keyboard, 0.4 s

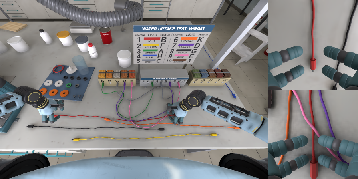R 224 644 231, -29 96 -4, -15 0 99, 14, tips 19 -15 109, 19 15 109, -19 15 109, -19 -15 109. L -448 608 230, 0 100 0, -3 0 -100, 29, tips 19 22 109, 19 -23 109, -19 -22 109, -19 22 109. Base. Head 0 56. Camera 644, 0 83 56, 100 0 0

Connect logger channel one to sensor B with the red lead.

R> x10 thumb 0 5 0 index 0 -5 0 middle 0 -5 0 ring 0 5 0 L> x1
